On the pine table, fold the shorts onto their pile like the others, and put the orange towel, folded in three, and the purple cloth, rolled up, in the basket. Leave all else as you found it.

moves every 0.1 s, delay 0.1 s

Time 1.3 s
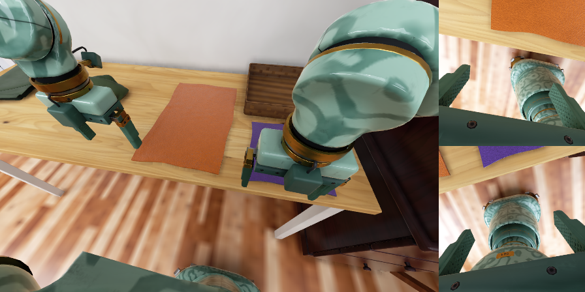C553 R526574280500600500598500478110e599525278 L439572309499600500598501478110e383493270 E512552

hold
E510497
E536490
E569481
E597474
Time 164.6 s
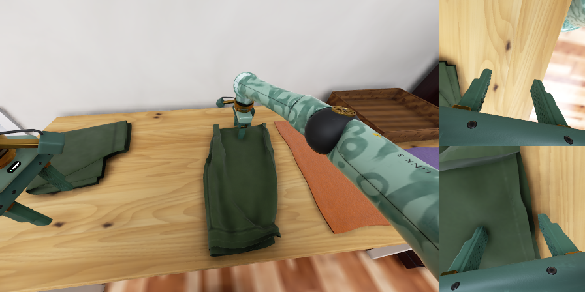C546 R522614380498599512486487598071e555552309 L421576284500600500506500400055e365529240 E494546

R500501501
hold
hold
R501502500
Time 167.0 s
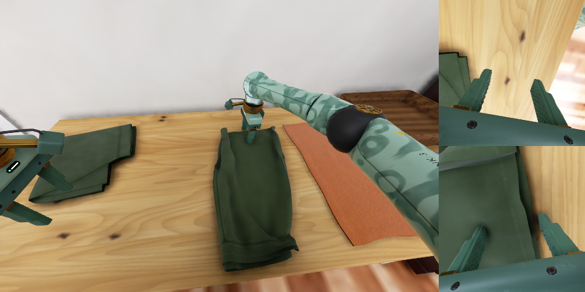C546 R530614373500600502486498599072e566551308 L421576284500600500506500400055e365529240 E494546

R500507499
hold
R501503500
hold
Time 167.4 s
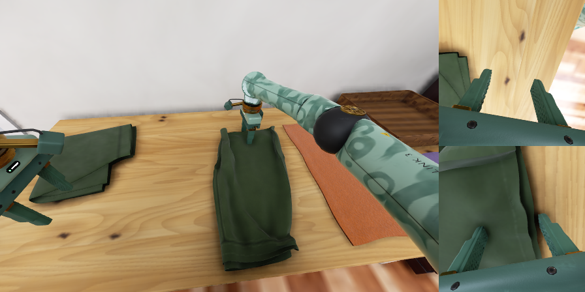C546 R530615373500600497486503599071e559552309 L421576284500600500506500400055e365529240 E494546

hold
hold
R501503499501501500489
R501503497501501500477
R501503497
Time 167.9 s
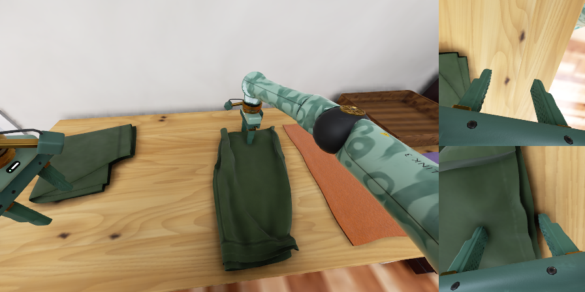C546 R530615373500600497486503599062e559552309 L421576284500600500506500400055e365529240 E494546

R500503498501500500490
R500503498501500500490
R501503498501500500490
R501503497500500500490
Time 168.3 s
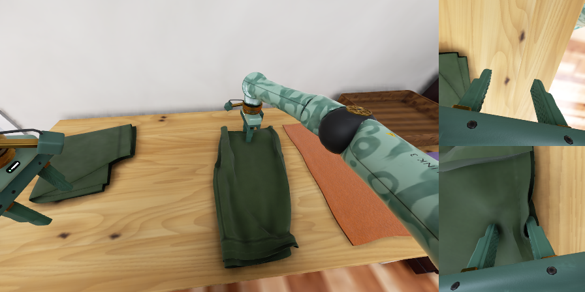C546 R530615372500600498486502599038e562552309 L421576284500600500506500400055e365529240 E494546

R501503497500500500490
R500503497501500500490
R500503497501500500490
R501503497500500500490
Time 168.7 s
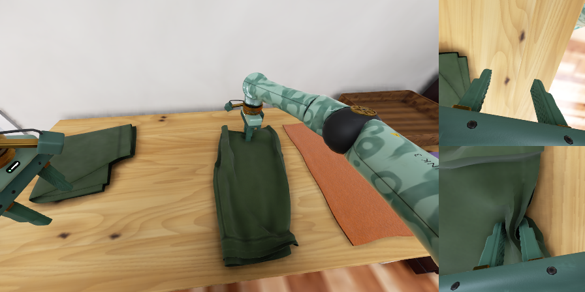C546 R530615371500600498486502599020e564552308 L421576284500600500506500400055e365529240 E494546

R501504497500500500493
R501504497500500500494
hold
hold
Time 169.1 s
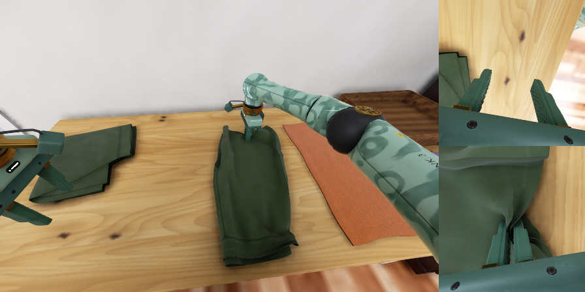C546 R530615370500600498486502599007e566552308 L421576284500600500506500400055e365529240 E494546

hold
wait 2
R501492497502500500500
R501481494504500500500
R502473493506500501500
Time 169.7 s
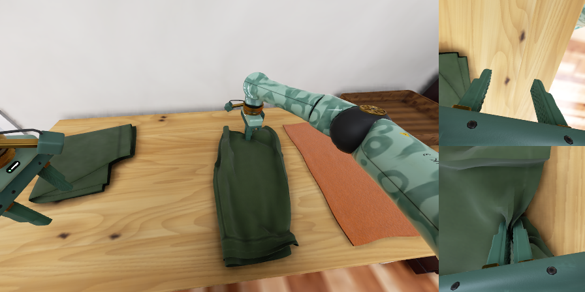C546 R530613369500600500486500599006e568552308 L421576283500600499506499400055e365529240 E494546

R501471493506500501490
R501470493505500501500
R501473493504500501500
R501483496503500501500
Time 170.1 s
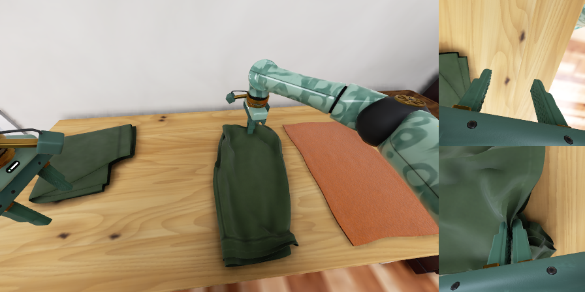C546 R530601366499600508486492599005e578546307 L421576284500600500506500400055e365529240 E494546

R500493498
hold
hold
hold
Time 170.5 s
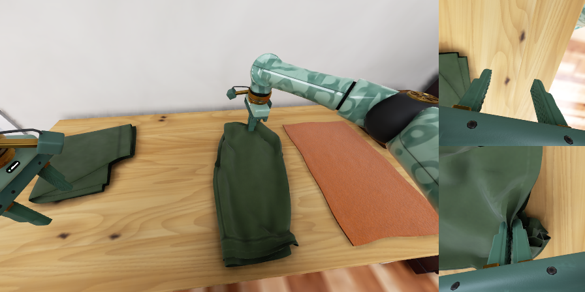C546 R530598365498600510486490599005e580544306 L421576284500600500506500400055e365529240 E494546

hold
hold
hold
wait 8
R501493492501500500500e508492498
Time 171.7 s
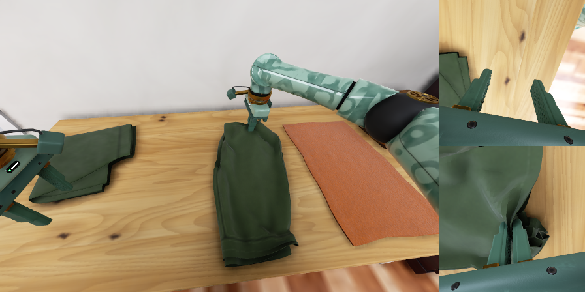C546 R530598365498600510486490599005e580544306 L421576284500600500506500400055e365529240 E494546

R502486483502500500500
R502482478502501500500
R502483478501501500500
R502483478501501500500
